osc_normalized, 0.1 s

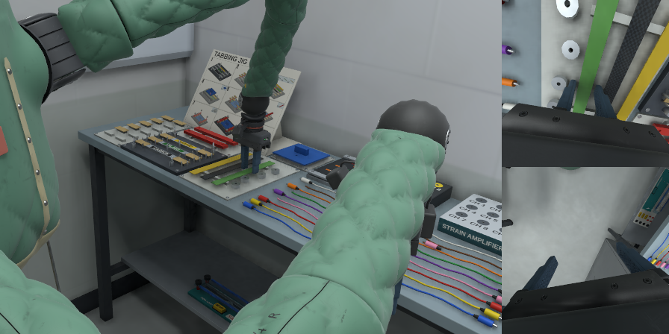R 721 -6 1072, 0 0 -100, 0 100 0, 110. L 379 836 847, 0 0 -100, -84 54 0, 34. Base. Camera 636 -672 1500, -15 91 -39, 98 19 5

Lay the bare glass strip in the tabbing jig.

[0.000, 0.000, 0.000, 0.000, 0.000, 0.000, -1.00, -0.001, -0.001, -0.002, 0.000, 0.000, 0.000, 0.65, 0.000, 0.000, 0.000]
